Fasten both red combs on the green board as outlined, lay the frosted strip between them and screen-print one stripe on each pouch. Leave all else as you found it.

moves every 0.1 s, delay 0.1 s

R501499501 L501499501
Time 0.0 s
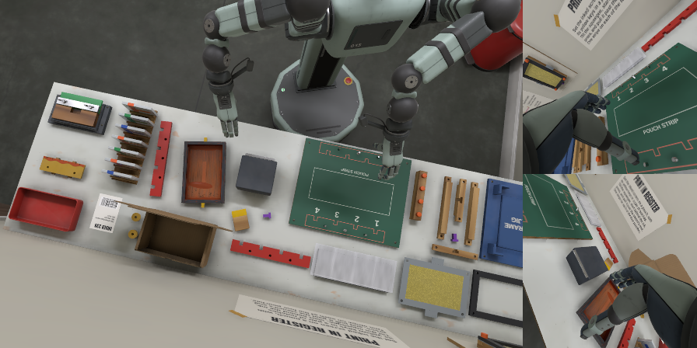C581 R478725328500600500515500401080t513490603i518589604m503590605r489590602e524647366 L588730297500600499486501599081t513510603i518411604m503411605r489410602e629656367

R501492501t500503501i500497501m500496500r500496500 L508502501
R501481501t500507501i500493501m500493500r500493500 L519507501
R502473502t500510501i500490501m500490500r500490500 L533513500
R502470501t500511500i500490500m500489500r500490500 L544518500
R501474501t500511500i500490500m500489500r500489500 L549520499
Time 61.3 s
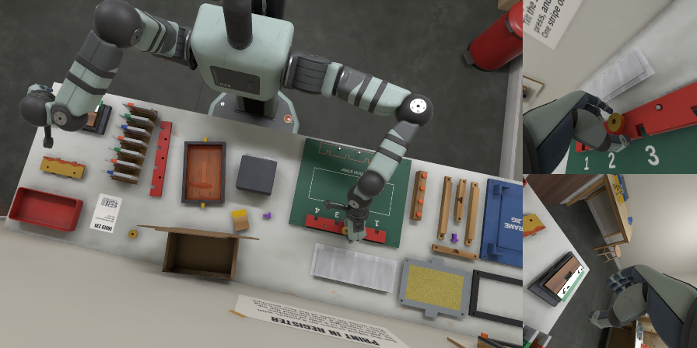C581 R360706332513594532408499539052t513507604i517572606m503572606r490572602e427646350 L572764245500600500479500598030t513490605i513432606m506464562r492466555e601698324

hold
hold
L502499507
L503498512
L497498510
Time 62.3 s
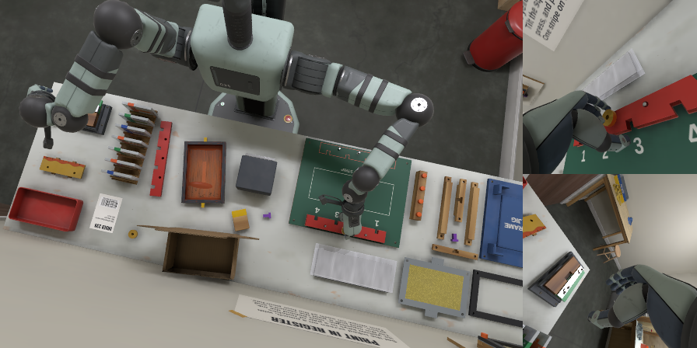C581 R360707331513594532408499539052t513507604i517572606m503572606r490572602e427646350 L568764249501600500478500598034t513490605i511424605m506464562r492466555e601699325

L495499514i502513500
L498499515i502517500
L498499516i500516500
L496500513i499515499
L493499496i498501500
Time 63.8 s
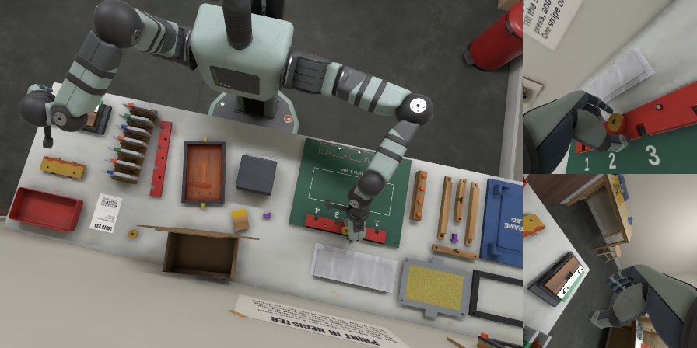C581 R360707332513594532408499539052t513507604i517572606m503572606r490572602e427646350 L572764244500600500480500598030t513490605i513431606m506464562r492466555e601698324

hold
Lt500496500i500503500
Lt500495500i500505500
hold
Lt500496500i500505500
Lt499500500i500505500
Li500506500
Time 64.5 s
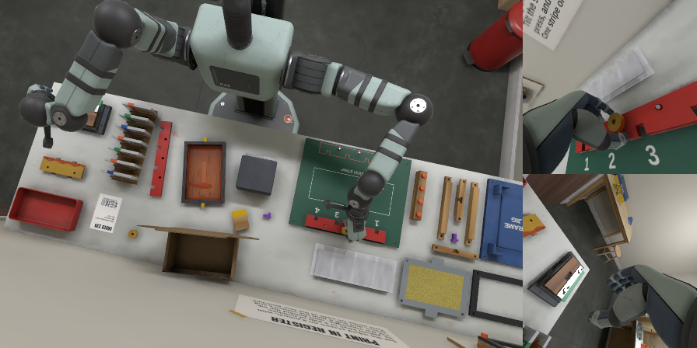C581 R360707332513594532408499539052t513507604i517572606m503572606r490572602e427646350 L572764245500600500480500598023t513486605i513437606m506464562r492466555e601698324

Lt500501500i500506500
Li500506500
Lt500494499i500506499
Lt501481496i502517494m500500498r500500498
Lt503467489i505530486m500500497
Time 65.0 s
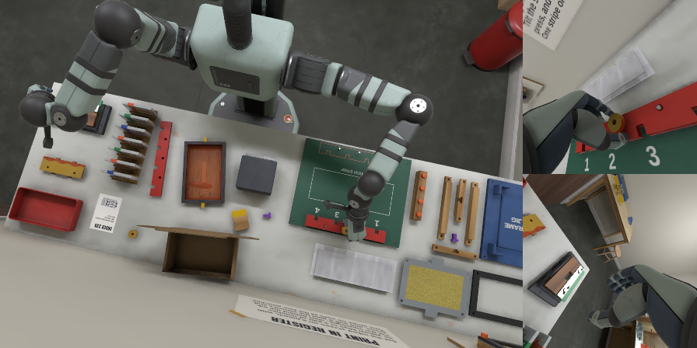C581 R360707332513594532408499539052t513507604i517572606m503572606r490572602e427646350 L572764244500600500480500598018t512484604i513443606m506464562r492466555e601698324

Lt504464483i507536479r500500497
Lt504465484i507535480m500500497
Lt504464483i508537478r500500498
Lm500500497r500500498
Lr500500498
hold
Lm500500498r500500498
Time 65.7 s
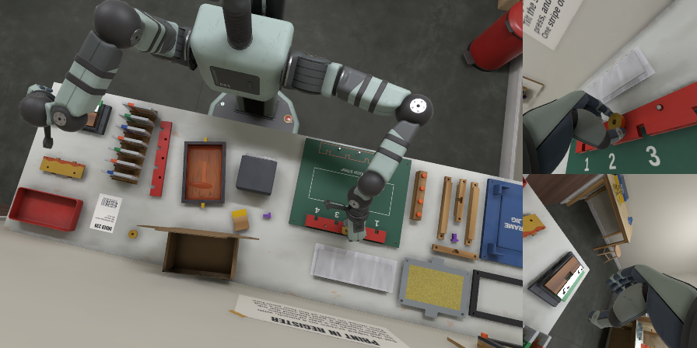C581 R360706332513594532408499539052t513507604i517572606m503572606r490572602e427646350 L572764244500600500480500598011t514478604i512444605m506463556r492466550e601698324

hold
L499499502500504500500
L499499502500510500500m500499498r500499498
L499498502500516500500
L499498502500521500500
L498499502500523501500
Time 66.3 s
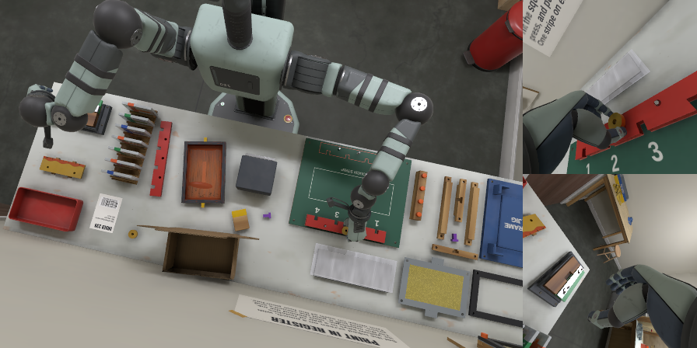C581 R360706332513594532408499539052t513507604i517572606m503572606r490572602e427646350 L572764244501600500493500600012t516478604i512444605m506463553r492465548e603701327

L498499502500524501500t498465483i508538478r500499499
L497498502499524500500
L497498502499524500500
L498498502500524500500
L498498503500522500500
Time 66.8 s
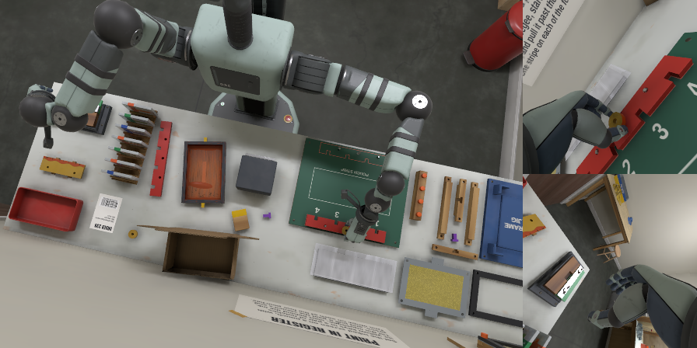C581 R360706331513594532408499539052t513507604i517572606m503572606r490572602e427646350 L572764244500600500534500594012t519478604i512444605m506462553r492464546e605706330

L497498503500517500500t494465483
L497498503
hold
L497498503500502501500t491466483
hold
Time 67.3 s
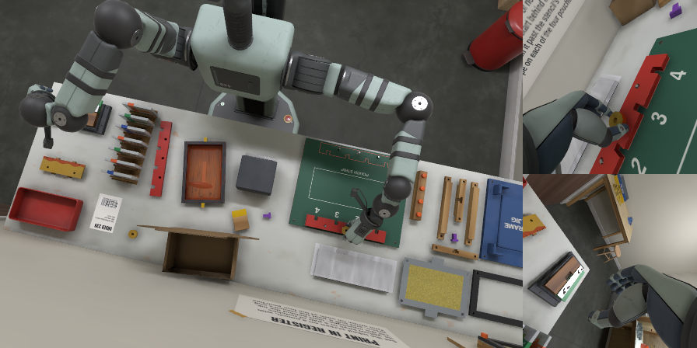C581 R360706331513594532408499539052t513507604i517572606m503572606r490572602e427646350 L572764244501600500553500585011t521477604i512444605m506462553r492464546e604704329

hold
L499498502500500500500t490466483i508539477
hold
hold
Lt489466482
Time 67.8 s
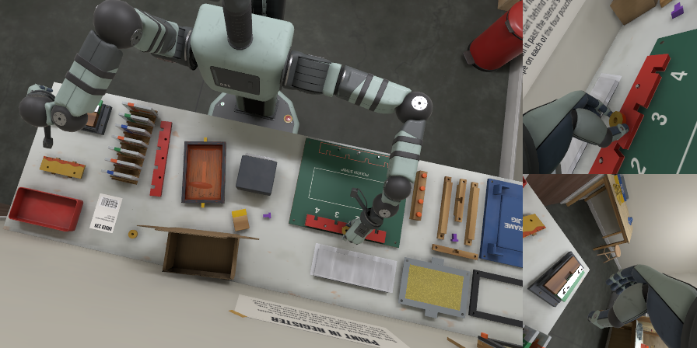C581 R360707332513594532408499539052t513507604i517572606m503572606r490572602e427646350 L572764244500600500552500585011t521477604i512444605m506462553r492464546e604704329

L500499502500500500500
hold
Lt488466482i507540476
L499499501
Lt493467483i507540475
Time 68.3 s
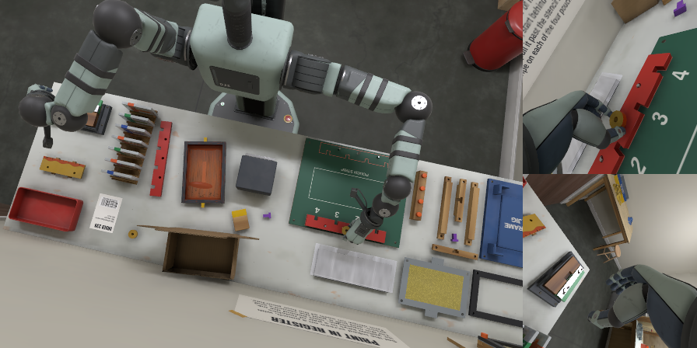C581 R360706332513594532408499539052t513507604i517572606m503572606r490572602e427646350 L573764244501600500551500586008t508474602i513445605m506462553r492464546e604704329

Lt513475488i507537478
Lt510493499
Li506530480
Rt499498500i500502500m500502500r500502500 Lt507493498
Rt499495500i500505500m500506500r500506500 Lt506502502i505522488m500501502r500501502
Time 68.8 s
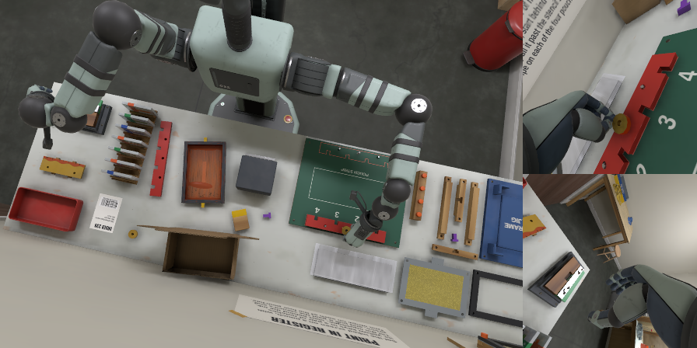C581 R360706331513594532408499539052t513507604i517572606m503572606r490572602e427645351 L572764242500600499552501585000t508450594i514453604m506461553r492464546e604704328

Rt500491500i500509500m500509500r500509500 L500499510t502520508i501500499m499500503r500501504
Rt500493500 Lt501534509i500483501m499501505r500502508
Lt500536509i500481501m500502507
Lt501543509i499482501m500503505
Lt503548508i499493500m500501504r500500502
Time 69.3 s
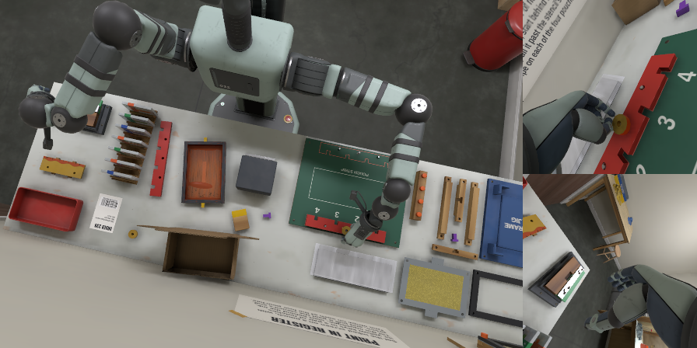C581 R360707331513594532408499539070t513498604i517581606m503581606r490581602e427645351 L572764242500600499552501585000t506455595i514437606m505463560r492466554e604704328

Lt506553507i499500500
Lt512557505i500502500
Lt513557503i500502500
R503499503 L502503513t520545498
R512501494499499501500 L499489501500500500500t504494501
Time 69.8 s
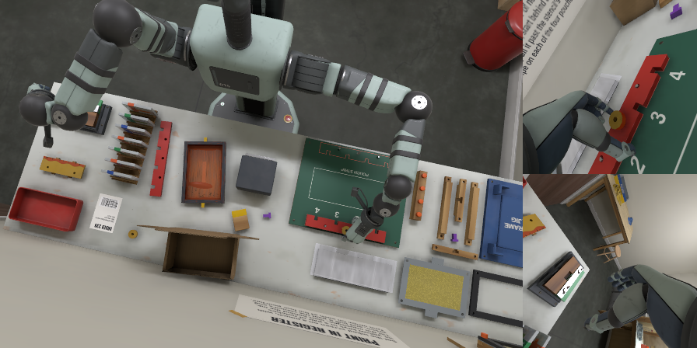C581 R360706332513594531408499539070t513498604i517581606m503581606r490581602e427645351 L573763245500600500552500585047t516509603i513434606m505464562r492466555e604704329

R523502486498497501500 L497480499500498500500t497477503
R537501482496496502500 L498476501500488500500t495475503
R548499481495495503500 L501477503500478500500t495485500
R553498481494495502500 L503478504500472500500
R553500479494495502500e514497511 L502478504500470500500e498493497
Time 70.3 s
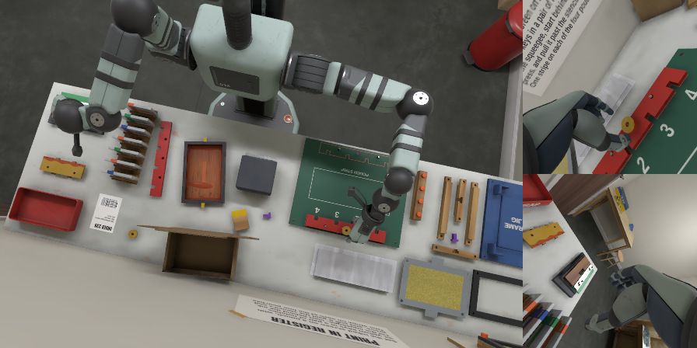C581 R379707323507596526406498533070t513498604i517581606m503581606r490581602e436643355 L573753245500600500532500595026t514488605i513434606m505464562r492466555e604703330

R551505478494494502500e498497507 L501480503500474500500
R547512479494494502500e493498503 L500484501500478500500
R537528485494494502500e491500499 L500488501500484500500
R527544491494494501500e484501494 L500492502500490500500
R520552494493494501500 L500495502500495500500
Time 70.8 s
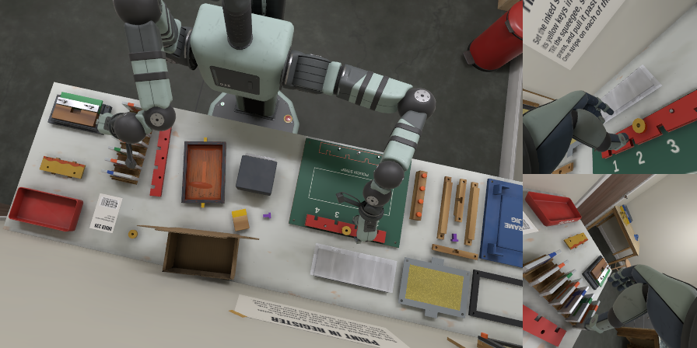C581 R404715313500599516403496523070t513498604i517581606m503581606r490581602e438642359 L574745246500600500492500600024t512486604i513434606m505464562r492466555e603698328

R517555495493495501500
R516555496494495501500
R515553496494495501500
R513546496494496501500
R511537498495496501500
